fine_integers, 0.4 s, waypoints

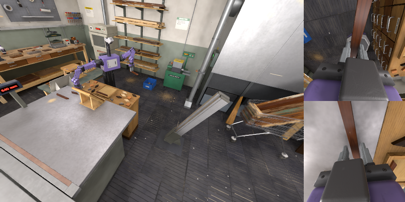R 406 -712 86, 0 0 -100, -51 86 0, 36. L 502 158 251, 0 0 -100, 0 -100 0, 24. Base. Camera 2006 -979 1115, -49 59 -64, 71 69 10
40612,-71222,8644,8334,-30283,1,3649,50173,15764,25123,-31368,-9,-14,2446,0,0,0

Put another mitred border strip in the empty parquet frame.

40610,-71241,7459,8349,-30290,11,3649,50154,15799,25155,-31370,-11,-33,1409,0,0,0
